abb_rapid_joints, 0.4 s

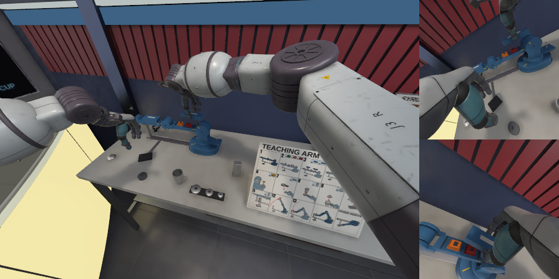R joints 121 0 -111 60 73 -74 88, 903 145 1092, -1 0 -100, 92 -38 0, 39, tips 21 29 153, 30 88 154, 5 89 154. L joints 86 76 -63 119 61 -68 46, 657 379 1081, -1 -1 -100, -100 0 1, 54, tips 21 -21 153, 30 -95 155, 6 -95 155. Torso joints 502. Base. Head 3 39. Camera 187 5 1482, 78 4 -63, 5 -100 0
T_ROB_R: MoveAbsJ [121.4,-0.4,-110.6,60.5,72.8,-74.4,88.2], vmax, fine, tool0;
T_ROB_R: g_MoveTo 38.8;
T_ROB_R: Set_thumb [21.3,29.2,153.1];
T_ROB_R: Set_index [30.3,87.7,154.2];
T_ROB_R: Set_middle [5.5,89.0,153.7];
T_ROB_L: MoveAbsJ [85.5,76.0,-63.3,119.3,61.2,-68.3,45.8], vmax, fine, tool0;
T_ROB_L: g_MoveTo 53.7;
T_ROB_L: Set_thumb [21.1,-20.8,153.5];
T_ROB_L: Set_index [30.4,-94.7,154.7];
T_ROB_L: Set_middle [6.0,-95.0,154.7];
Set_torso [502.1];
Set_base [0.0,0.0,0.0];
Set_head [3.0,39.0];

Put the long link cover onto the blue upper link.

T_ROB_R: MoveAbsJ [115.2,-2.7,-104.1,56.7,65.5,-71.2,80.3], vmax, fine, tool0;
T_ROB_R: g_MoveTo 24.0;
T_ROB_R: Set_thumb [22.4,46.3,149.5];
T_ROB_R: Set_index [30.1,76.3,151.5];
T_ROB_R: Set_middle [5.6,83.4,152.1];
T_ROB_L: MoveAbsJ [85.5,76.0,-63.3,119.3,61.2,-68.2,45.9], vmax, fine, tool0;
T_ROB_L: g_MoveTo 53.9;
T_ROB_L: Set_thumb [21.2,-20.9,153.5];
T_ROB_L: Set_index [30.4,-94.8,154.7];
T_ROB_L: Set_middle [6.0,-95.0,154.6];
Set_base [-0.1,-0.1,0.0];
